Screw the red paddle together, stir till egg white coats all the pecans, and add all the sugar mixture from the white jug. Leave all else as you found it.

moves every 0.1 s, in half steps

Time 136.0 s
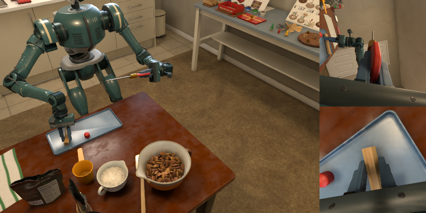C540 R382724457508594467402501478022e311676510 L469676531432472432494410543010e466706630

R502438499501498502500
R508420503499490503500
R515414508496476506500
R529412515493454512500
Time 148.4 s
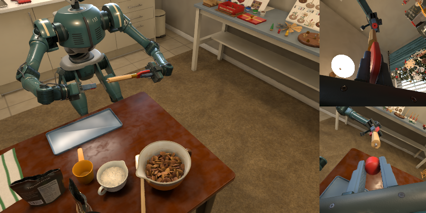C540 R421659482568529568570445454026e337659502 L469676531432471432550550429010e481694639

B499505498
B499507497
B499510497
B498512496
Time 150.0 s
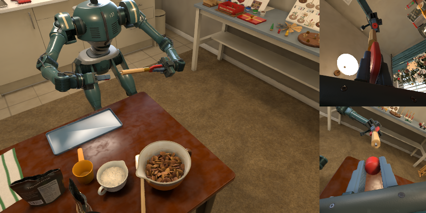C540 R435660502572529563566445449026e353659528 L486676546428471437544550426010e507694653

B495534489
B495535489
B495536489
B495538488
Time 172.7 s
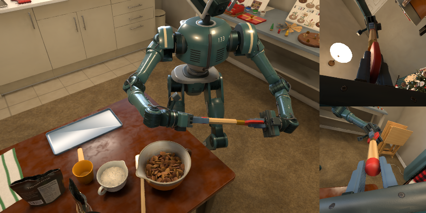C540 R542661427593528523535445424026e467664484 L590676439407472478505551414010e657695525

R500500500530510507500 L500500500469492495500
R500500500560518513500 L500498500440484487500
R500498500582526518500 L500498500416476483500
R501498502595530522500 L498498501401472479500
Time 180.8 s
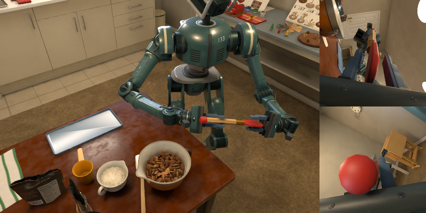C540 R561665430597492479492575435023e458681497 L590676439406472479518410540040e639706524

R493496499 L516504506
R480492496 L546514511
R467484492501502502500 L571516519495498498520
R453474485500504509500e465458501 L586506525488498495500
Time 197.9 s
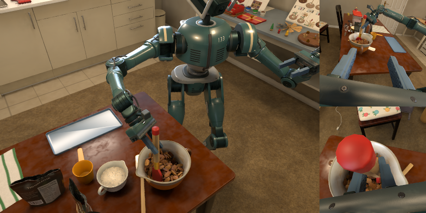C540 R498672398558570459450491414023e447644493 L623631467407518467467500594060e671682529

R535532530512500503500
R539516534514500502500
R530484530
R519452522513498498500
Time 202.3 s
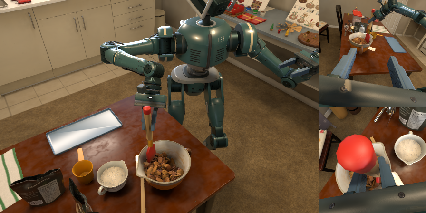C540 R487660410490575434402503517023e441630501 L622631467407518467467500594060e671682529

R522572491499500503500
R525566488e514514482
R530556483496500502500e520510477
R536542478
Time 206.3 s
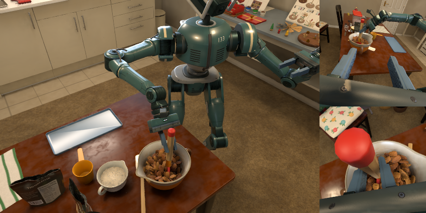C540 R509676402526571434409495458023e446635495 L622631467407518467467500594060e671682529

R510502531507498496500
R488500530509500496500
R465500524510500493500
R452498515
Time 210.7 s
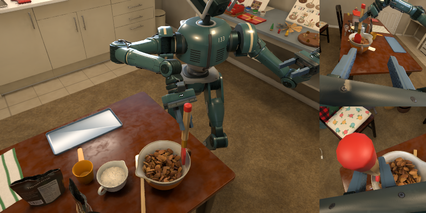C540 R522652405526574437410496457023e454624491 L623631467407518467467500594060e671682529

R487576500
R479576502
R473568500499500498500
R469562500
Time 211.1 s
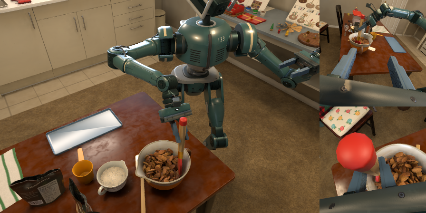C540 R518668405527573437410496457023e450631492 L623631467407518467467500594060e671682529

R460554500e478518515
R453546499504500498500
R443526497
R440510496502502499500
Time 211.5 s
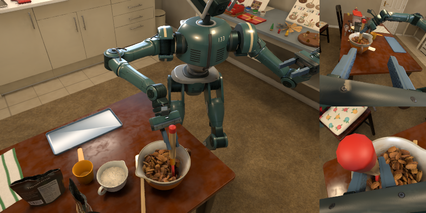C540 R509676404529572437410499457023e444635497 L623631467407518467467500594060e671682529

R451482495
R466452494
R482420495
R492402497
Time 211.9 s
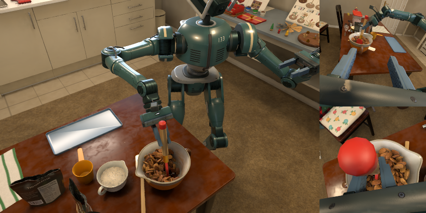C540 R502667403530572437409500458023e442633499 L622631466407518467467500594060e671682529

R490400498e509460500
R477408498498500501500e502466508
R451432495498500496500
R428458493
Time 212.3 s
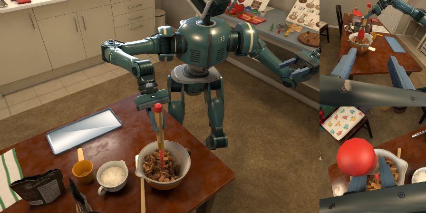C540 R497649403529572437409499458023e443627500 L623631467407517467467500594060e671682529

R423492493498500496500
R437518495
R467550496499500498500
R496568500
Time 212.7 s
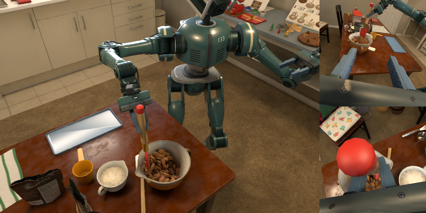C540 R484652402530571436409501458023e438631504 L622631467407518467467500594060e671682529

R512576503
R520578504
R524576504501500502500
R529572504502500504500e506506490
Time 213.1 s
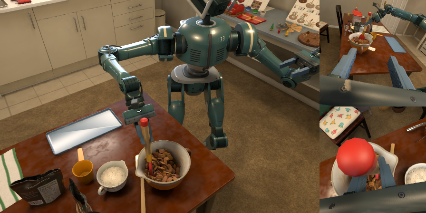C540 R487667402530570435409500458023e437636505 L623631467407518467467500594060e671682529

R540558505504500503500e511502486
R549542505504500503500
R558528505
R563510507504496500500
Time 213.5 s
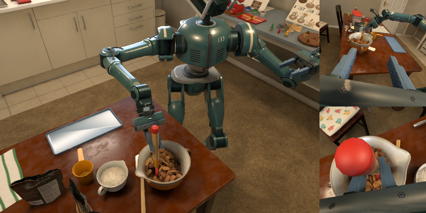C540 R496676403527571435409496459023e440636501 L622631467407518467467500594060e671682529

R553482508505486497500
R538452506505474496500
R522420505504466494500
R512402503502464495500
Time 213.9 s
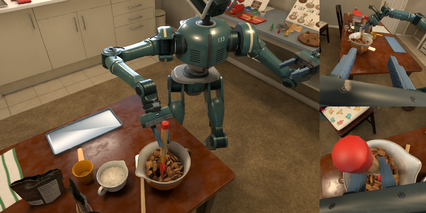C540 R503667404535573442417496445023e443634499 L622631466407518467467500594060e671682529

R512398507503464496500
R520410517503464501500
R535432532503464501500
R548458543507466501500
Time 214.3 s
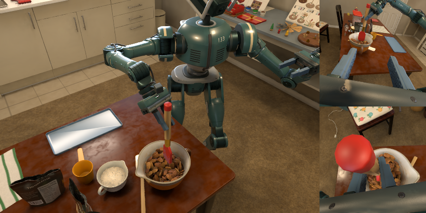C540 R508649408550574455435498424023e446629496 L623631467407518467467500594060e671682529

R548490543508470503500
R540518536507474501500e506498495
R521550521504484500500
R504568505
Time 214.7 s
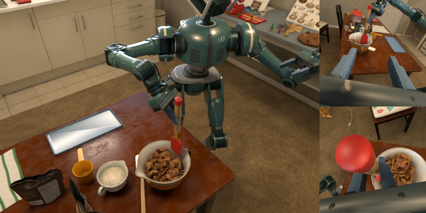C540 R516652415556577469450501413023e448629495 L623631467407518467467500594060e671682529

R493578495
R486574489497500499500
R482570486496500500500
R478566482
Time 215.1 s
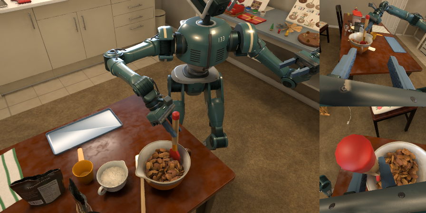C540 R514667413557576468450500413023e445637496 L623631467407518467467500594060e671682529

R473556477496500500500
R469548473494500501500
R462528467492502502500
R462510467492502502500
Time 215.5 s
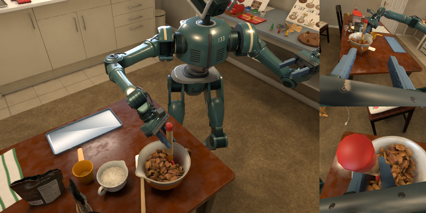C540 R508676408559574466451500413023e445641495 L623631467407518467467500594060e671682529

R466480472
R476450478492502506500
R487418486
R495402494
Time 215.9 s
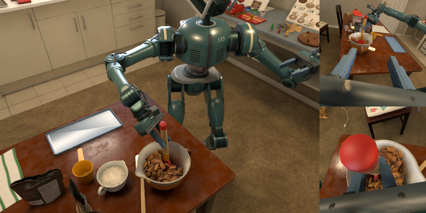C540 R504668405559573465450499413023e447639494 L622631466407518467467500594060e671682529

R492398493493500504500
R485408487494500501500e513462496
R468434476490500498500e513472494
R455460466486500498500
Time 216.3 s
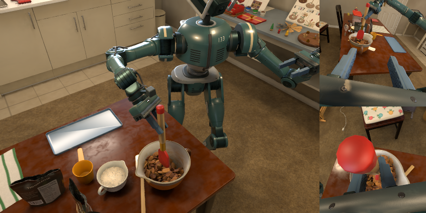C540 R500649402558572461450493414023e449631493 L623631467407518467467500594060e671682529

R452492466486500498500
R460520473488500497500
R479550484
R495568494502500499500
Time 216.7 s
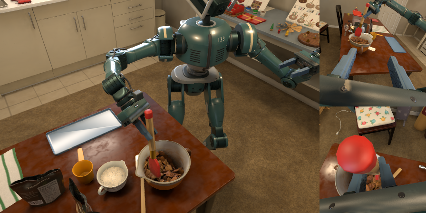C540 R492653396559567455450487414023e449635493 L622631467407518467467500594060e671682529

R508574503504500500500
R514574506507500501500
R517572512507500501500
R521568516509500500500
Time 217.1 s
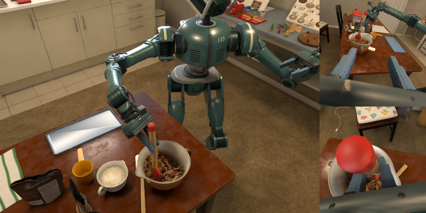C540 R494668397558569457450489414023e447641493 L623631467407518467467500594060e671682529

R524556522510500502500
R530546525511500504500
R535532530512500503500
R536520533513498500500
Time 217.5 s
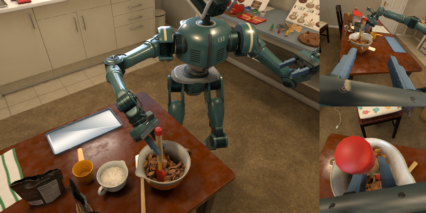C540 R500675401557571458449490414023e445643495 L622631467407518467467500594060e671682529

R526514525
R513508514512498497500
hold
hold
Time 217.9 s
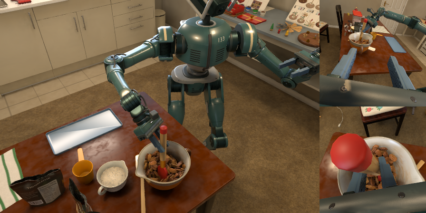C540 R503676404557572461450493414024e445642495 L622631467407518467467500594060e671682529

hold
hold
hold
R505480506506524499500
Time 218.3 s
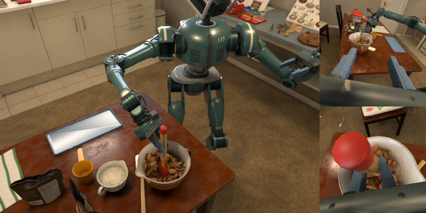C540 R503676404557572462450494414023e445643495 L623631467407518467467500594060e671682529

R505452506507550501500e486454516
R503422505506564499500e490440516
R501404497504568494500e502438508
R505402491499570494500
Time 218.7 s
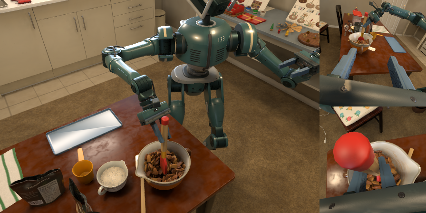C540 R503662404537574444418497442023e443632498 L622631467407518467467500594060e671682529

R516410483496572497500
R536432474495574498500
R554458465492572497500
R554492465492564497500
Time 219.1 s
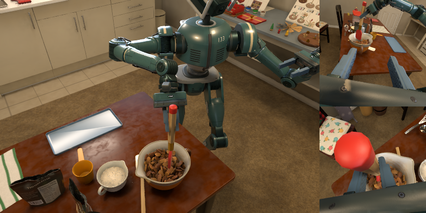C540 R510648399504571430400498492023e456620491 L622631467407518467467500594060e671682529

R545518474492552497500
R522548487495532498500
R504568498
R490578507502502499500e487522500
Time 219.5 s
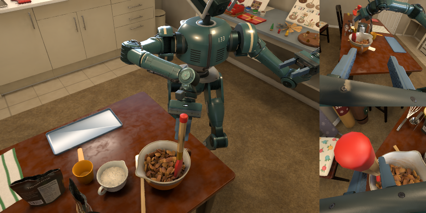C540 R516656395487568428402499518023e467621485 L623631467407518467467500594060e671682529

R485576510504500498500
R480570514
R475566517505500497500
R469556519
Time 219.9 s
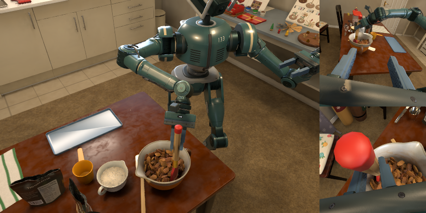C540 R512671398487569429402500518023e462626485 L623631467407518467467500594060e671682529

R462544523508500498500
R455534526511500499500
R451520526512500501500
R459486520
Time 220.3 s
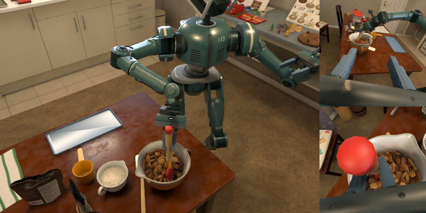C540 R505676402491571430401504517023e453629490 L623631467407518467467500594060e671682529

R470454512507502505500
R485422505e505462506
R494404501e510456506
R491400504502500504500e503460512
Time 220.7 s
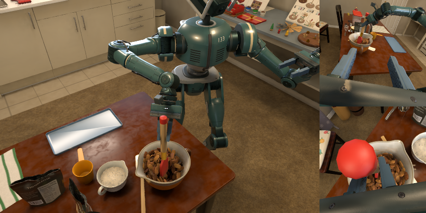C540 R501662404489573433402502518023e452623493 L622631467407518467467500594060e671682529

R481410511e494468516
R460432522504500498500
R443458530505500497500
R440492532505500497500
